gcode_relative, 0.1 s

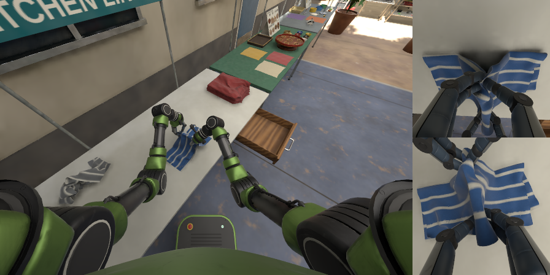R 590 78 875, 32 34 -88, 73 -68 0, 0, tips 0 -9 147, 12 7 147, -12 8 147. L 649 172 886, -9 -4 -99, 73 -68 -4, 0, tips 0 11 142, 12 -2 146, -12 -6 146. Base. Head 0 55. Camera 107 1 1612, 57 0 -82, 0 -100 0

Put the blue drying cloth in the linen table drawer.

T1 G91 G1 X0.0 Y0.0 Z3.0
T2 G91 G1 X-0.5 Y-0.1 Z2.8
